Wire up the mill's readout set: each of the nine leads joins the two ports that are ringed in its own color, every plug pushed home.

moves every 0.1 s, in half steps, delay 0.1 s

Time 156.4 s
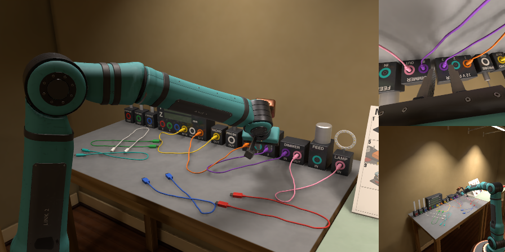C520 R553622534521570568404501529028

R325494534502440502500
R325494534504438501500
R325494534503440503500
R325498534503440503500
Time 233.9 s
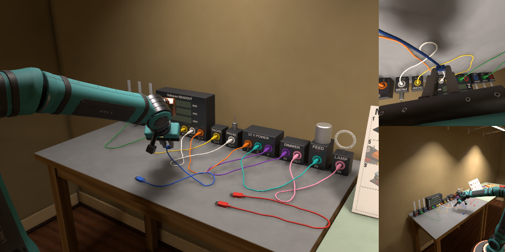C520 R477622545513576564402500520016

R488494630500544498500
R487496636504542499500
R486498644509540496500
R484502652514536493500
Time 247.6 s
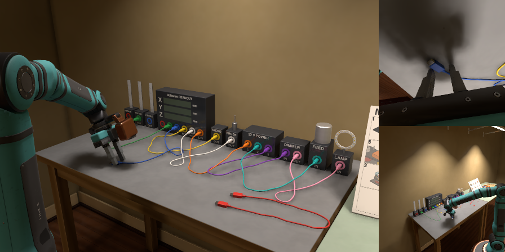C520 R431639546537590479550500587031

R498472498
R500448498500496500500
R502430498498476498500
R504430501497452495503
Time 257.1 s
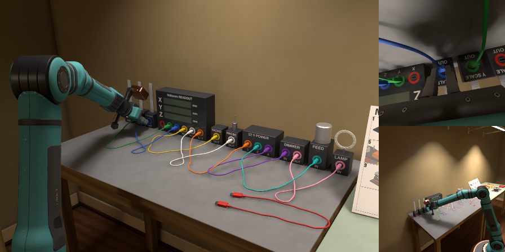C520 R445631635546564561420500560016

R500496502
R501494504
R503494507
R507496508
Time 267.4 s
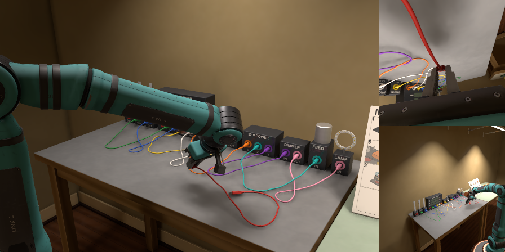C520 R493622508465575556414499449016

R375492606497558497500
R381494597498556498500
R387496590500552498500
R395498588504548499500
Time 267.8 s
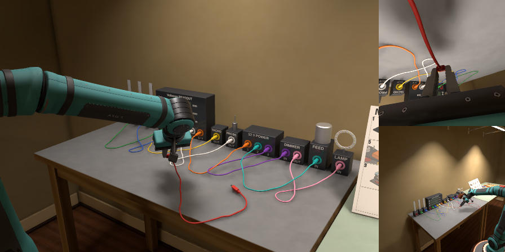C520 R476621523484577561403499475016

R403498592504546499500
R410498595506546499500
R421500604506544499500
R431500610508542500500
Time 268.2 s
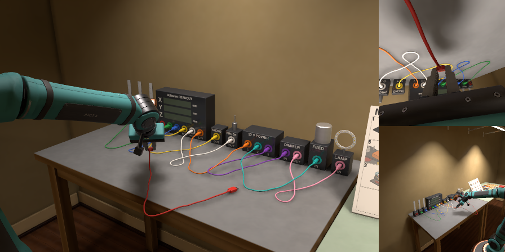C520 R459621541504576565400500505016

R442502617510540500500
R456500621511538498500
R465502623513534497500
R476500630513532497500
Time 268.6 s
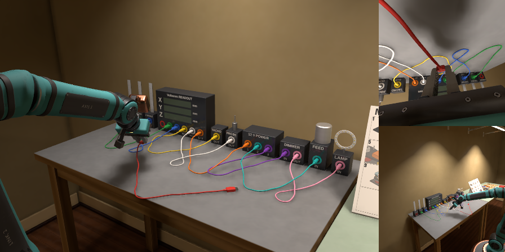C520 R451622560519573566404500527016

R487502636515528495500
R498502643515528495500
R509504649518526494500
R514506652518528494500
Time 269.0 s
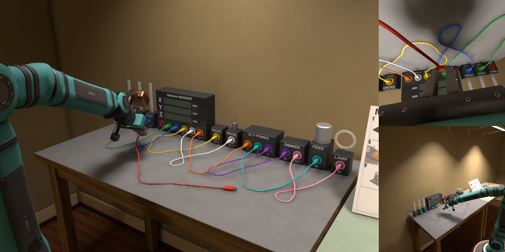C520 R451623584532567567410500543016

R521508658518528492500
R523510660516528491500
R528518647514524491500
R531526625512518492500
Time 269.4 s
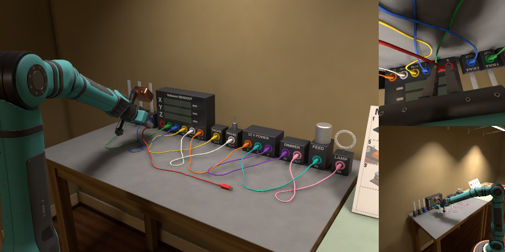C520 R455625610545560566417500556016

R530530590
R527528557
R518520528502502498500
hold
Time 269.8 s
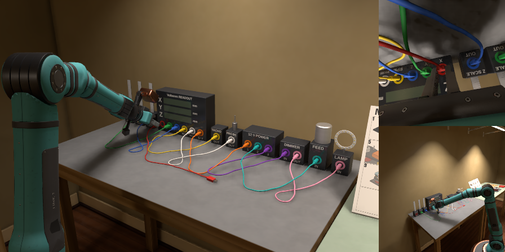C520 R460631623549557566420500560016

hold
hold
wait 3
R501496494
hold
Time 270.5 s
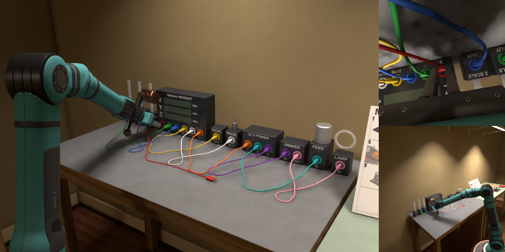C520 R460631623550557566420500560016

hold
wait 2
R502496500
R503494503
R507494506
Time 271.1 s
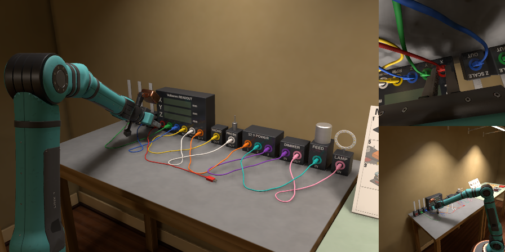C520 R460631623550557566420500560016

R507494508
R509496508
R508496510
R508496510
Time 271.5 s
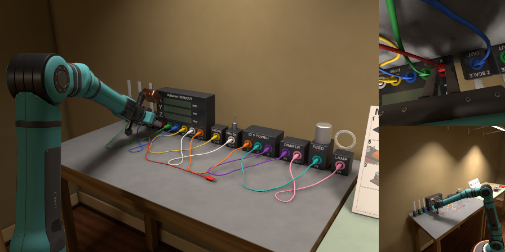C520 R462631625550557566420500560016

R508496510
R510496512
R512496513
R513496515
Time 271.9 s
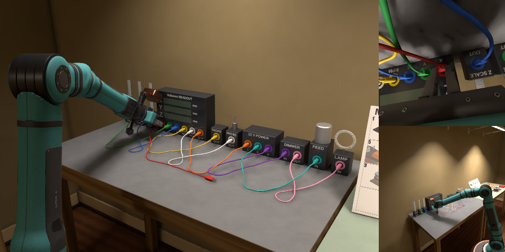C520 R462631626550557565420500560016

R513496515
R511496515
hold
R511496515
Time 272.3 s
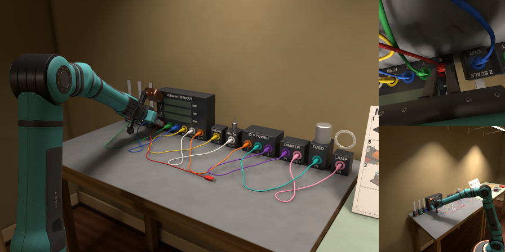C520 R463631626549558565420500560016

hold
R500496498502500498500
hold
hold
hold
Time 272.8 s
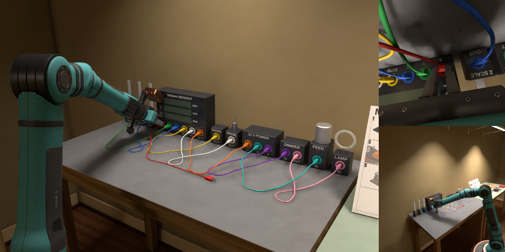C520 R463631626549558565420500560016

hold
hold
R498496498500500500500
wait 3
R499496496500500500510
hold
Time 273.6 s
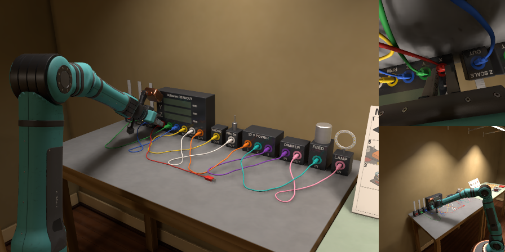C520 R463631626549558565420501560017

hold
hold
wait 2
R491478486504500499500
R485460466504502499500
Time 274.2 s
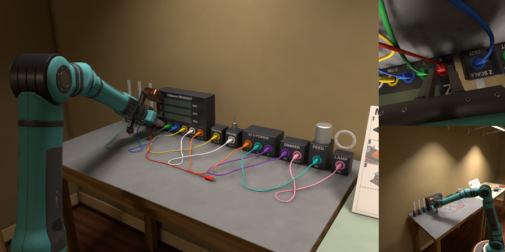C520 R463631626549558565420501560026

R495446425504516499500
R516446387500534500500
R543460358498554502500
R563474340497568503500
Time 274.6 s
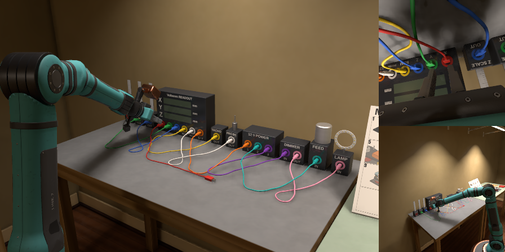C520 R463623614556557560427500569026

R575486332497576503500
R580492327497580503500
R582494325497580503500
R582494325497580503500
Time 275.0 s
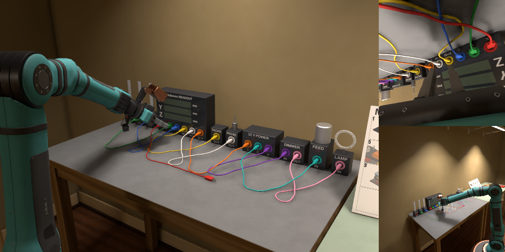C520 R475621587574559532461499592026

R582496325497580503500
R580496325497580503500
R578496326497580503500
R578496328499578504500
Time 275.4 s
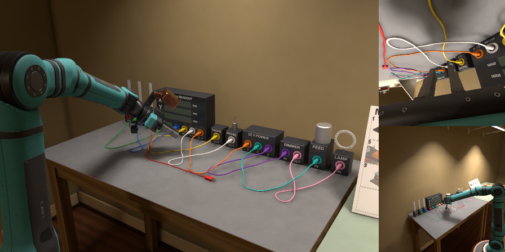C520 R488621558579561497505499600026

R578494328499578504500
R575494332499576504500
R568498347499570504500
R559504369499560504500
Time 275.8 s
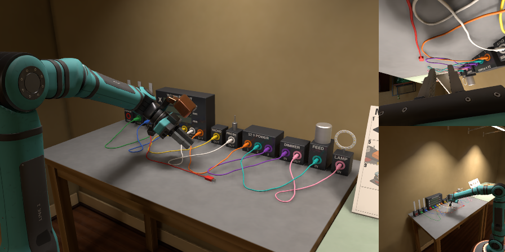C520 R500620531569563465546499589026

R544516407500542502500
R529524443500524500500
R514522472
R506512489500504500500
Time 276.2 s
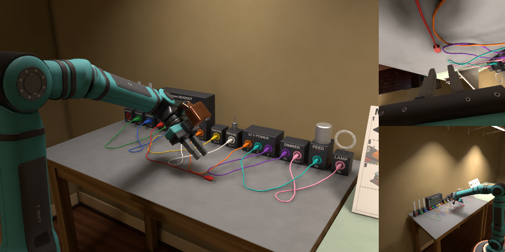C520 R507623516558564450565500576026

R501502494
hold
hold
hold
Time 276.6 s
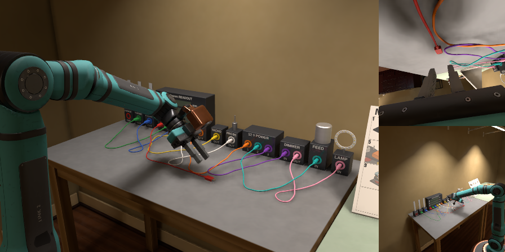C520 R508624515558564450566500575026

R497510497
R495522495
R491534492500502500500
R490542490
R491548492500502500500
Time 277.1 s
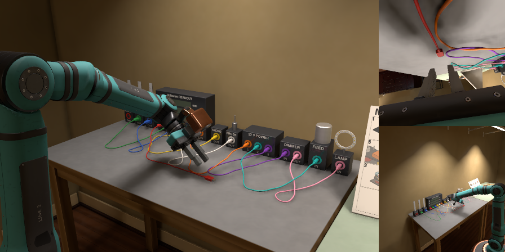C520 R507628514557564449566500575026

R495550495
R500542498
R504530499
R511516498
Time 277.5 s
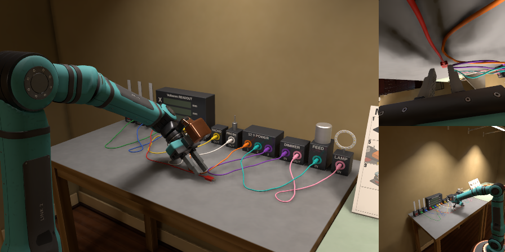C520 R506636514557564449567500574026

R517508497
R522502492
R523500487
R520498482
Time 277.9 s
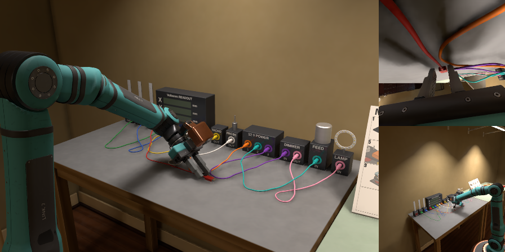C520 R509638514557564449567500574026

R516498483
hold
hold
hold
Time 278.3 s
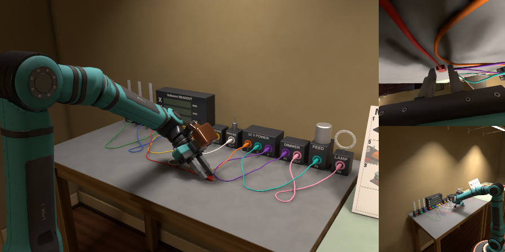C520 R512638511557564449567500574026

R500498498500500500474
hold
hold
hold
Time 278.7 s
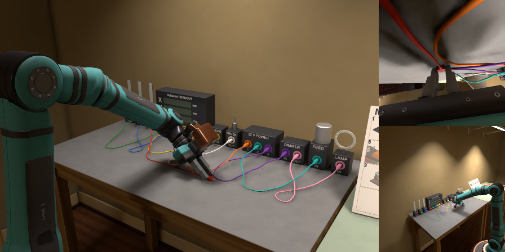C520 R512638511557564449567500574016

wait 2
R498474498
R492448500500498500500
R461428510500488500500
R421426524500478500500
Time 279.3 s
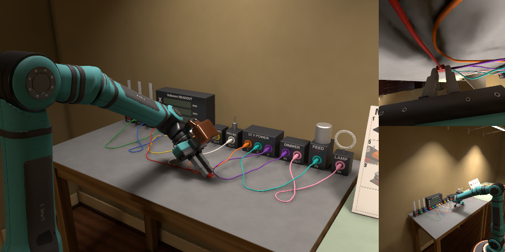C520 R511634511557564449566500575016

R381438538500466498500
R357454547500458500500
R347468557500454500500
R345478565502452502500
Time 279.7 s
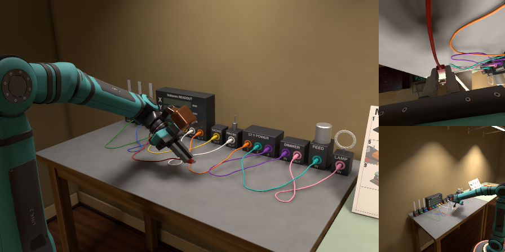C520 R489623519568563463548500588016

R345484573502450502500
R348488580502450502500
R348490588502448502500
R351494593502448502500
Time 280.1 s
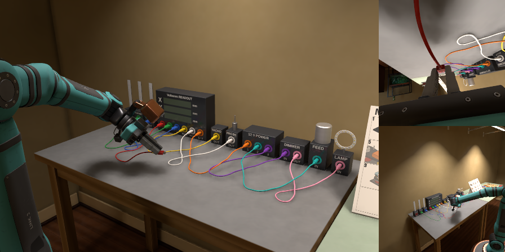C520 R464621533575564483521500598016

R352496597500448502500
R354498602500448500500
R356498608500446500500
R361500615502446500500
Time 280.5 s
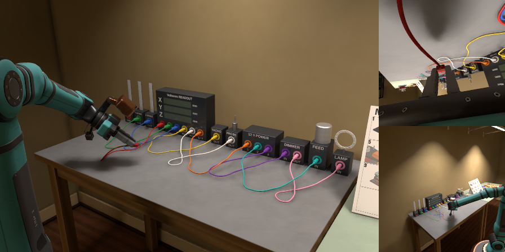C520 R443621548577563503496501600016

R367500623502446502500
R377502633502448502500
R393502645502448502500
R407504656502450502500
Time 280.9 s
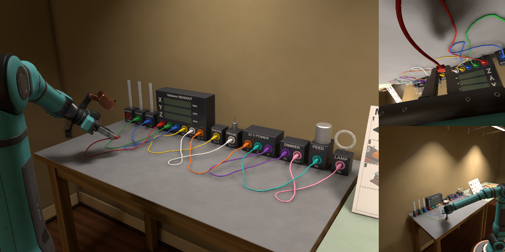C520 R420621572572564528463501593016

R426504664502454500500
R445504670502456500500
R465504674502460500500
R483504676502464500500
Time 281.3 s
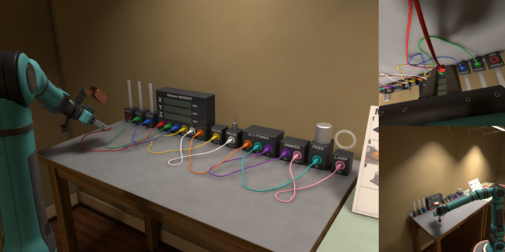C520 R410622599562564545441501581016

R497504677502468500500
R505508677502470500500
R509510676502470500500
R515514671502472500500
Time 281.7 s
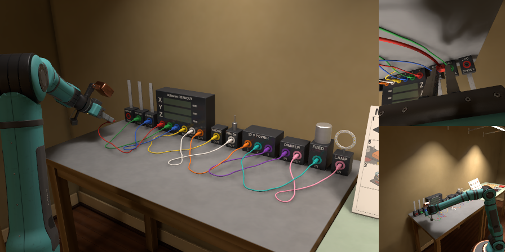C520 R410623628553565555428501569016

R518522653502476500500
R524528628502482500500
R525532591
R524532558
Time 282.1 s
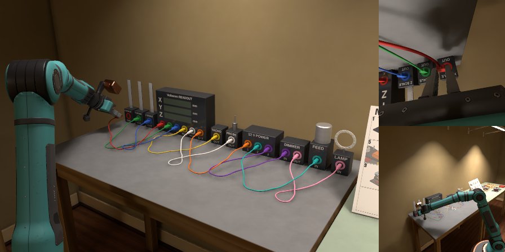C520 R413628651547565560421500561016

R518522530
hold
hold
R500498498
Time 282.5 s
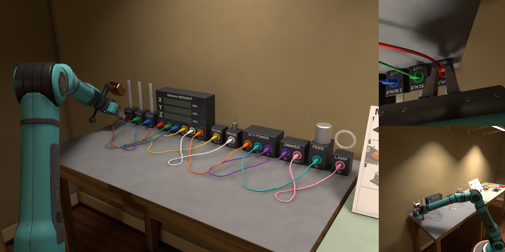C520 R416631655546564561420500560016

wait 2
R502496500
R503496505502500498500
R505494507
R506496509
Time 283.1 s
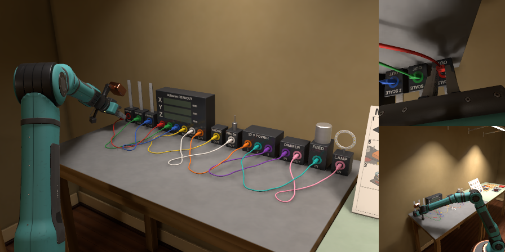C520 R416631656546564561420500560016

R509496508
R509496508
R509496508
R508496510
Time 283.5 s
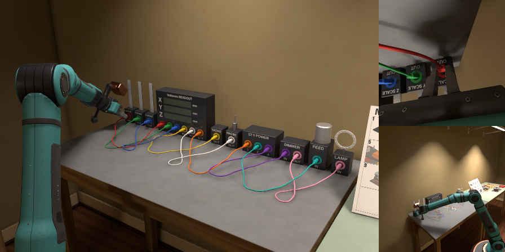C520 R418631658546564562420500560016

R508496510
R510498510
R510498512
R511498515
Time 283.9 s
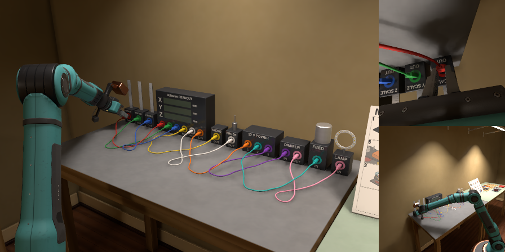C520 R418631659546564561420500560016

R513498517
R514498519
R513498517
R500496498502500498500
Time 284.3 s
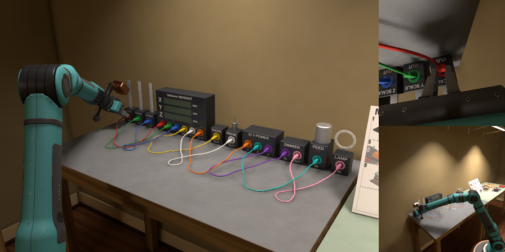C520 R419631660546565561420500560016

hold
hold
hold
hold
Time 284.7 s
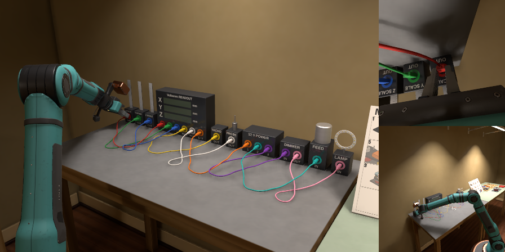C520 R419631660546564561420500560016

hold
R498496498500500500500
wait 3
R499496496500500500510
hold
hold
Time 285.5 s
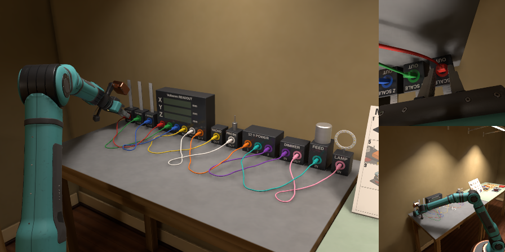C520 R419631660546565561420500560026

R500496498
R499494496
R491480486502500498500
R480460467
R469438436500500500500
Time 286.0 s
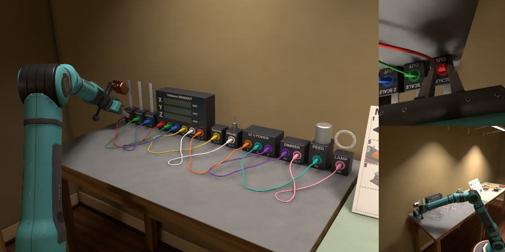C520 R418629659546564561420500560026

R465420405498500502534
R462412379495500503500
R462410363495498505500
R463412355492500507500
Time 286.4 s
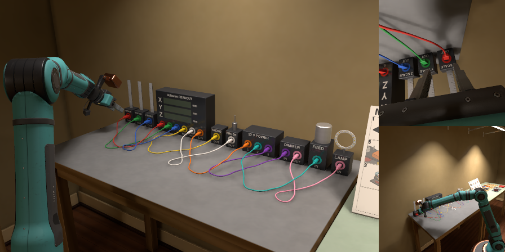C520 R411615641546566560420500560060

R467414356492500507500
R469422367493500505500
R474434384493500505500
R480448410
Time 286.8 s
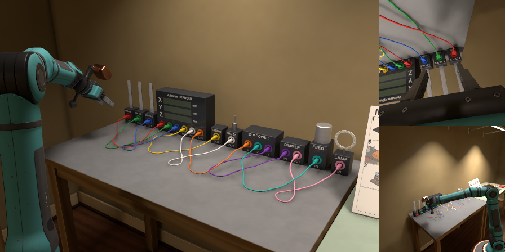C520 R406602618543569558420500560060

R485462435
R490478461498500502500
hold
hold
